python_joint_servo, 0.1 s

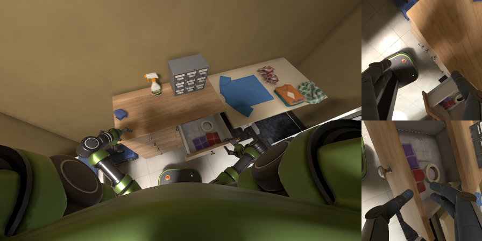R joints 55 -19 111 10 -108 -66, 310 -343 177, 62 37 -69, 76 -5 65, 30, tips 0 -24 145, 12 23 147, -12 23 147. L joints 41 -21 134 46 -91 120, 352 320 299, 15 -9 -98, 85 -49 18, 110, tips 0 64 146, 12 -63 147, -12 -63 146. Torso joints 728. Base. Camera 94 -5 1015, 46 -4 -89, -8 -100 0
right.servo_j([0.964, -0.338, 1.941, 0.178, -1.877, -1.145])
right.gripper.move(0.030)
right.move_thumb(0.000, -0.024, 0.145)
right.move_index(0.012, 0.023, 0.147)
right.move_middle(-0.012, 0.023, 0.147)
left.servo_j([0.715, -0.358, 2.333, 0.811, -1.590, 2.090])
left.gripper.move(0.110)
left.move_thumb(0.000, 0.064, 0.146)
left.move_index(0.012, -0.063, 0.147)
left.move_middle(-0.012, -0.063, 0.146)
torso.move(0.728)
base.move(0.000, 0.000, 0.000)

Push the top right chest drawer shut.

right.servo_j([1.074, -0.317, 1.886, 0.169, -1.859, -1.440])
right.move_thumb(0.000, -0.025, 0.146)
left.move_middle(-0.012, -0.063, 0.147)
